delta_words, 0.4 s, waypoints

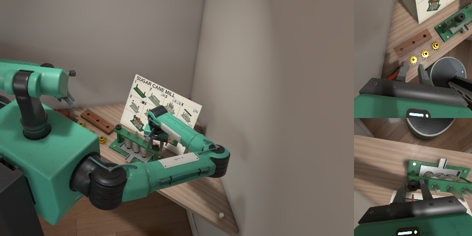R 13 1315 1119, 0 100 0, -97 0 24, 37. L -410 1272 1340, 41 91 9, 21 0 -98, 29. Base. Camera 1443, 6 71 71, 100 -8 0

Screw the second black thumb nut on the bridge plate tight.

R away 1 cw 26 close 37 L right 0 B500500500
